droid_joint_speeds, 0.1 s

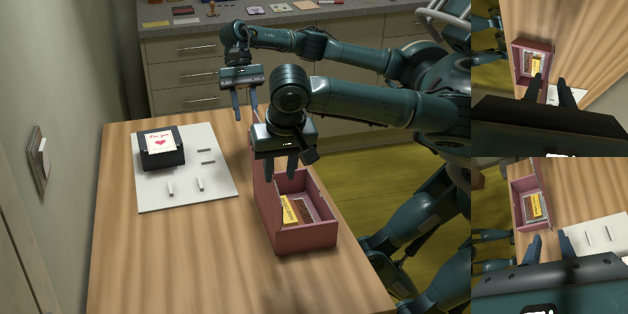R joints 103 24 -80 54 -58 88 -53, 587 -80 203, 1 61 -79, 100 -2 0, 33. L joints 123 19 -124 32 -40 102 -80, 593 238 237, 0 -27 -96, 100 -2 1, 32. Torso joints 272. Base. Camera 801 971 760, -14 -83 -54, -98 20 -5

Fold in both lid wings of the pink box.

[-0.03, -0.04, -0.01, -0.02, -0.02, -0.04, -0.01, 0.70, 0.00, 0.08, -0.01, 0.16, -0.02, -0.12, 0.11, 0.71, 0.000, 0.000, 0.000, 0.00]
